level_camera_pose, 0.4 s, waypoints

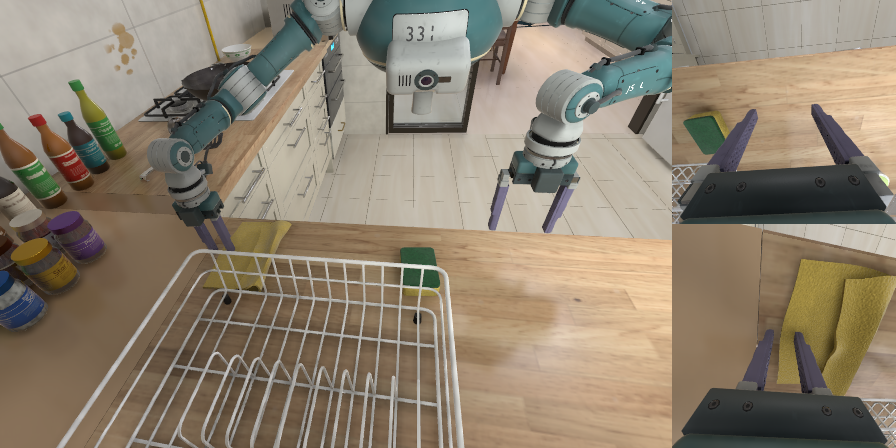R -295 492 506, 7 100 -1, 99 -7 -12, 30. L 295 421 445, 0 100 0, 98 0 -18, 80. Camera 507, -6 66 75, 100 9 0
R426623377507600499599493488030 L574605361500600500598500482080

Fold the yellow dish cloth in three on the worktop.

R426624377507600499599493488018
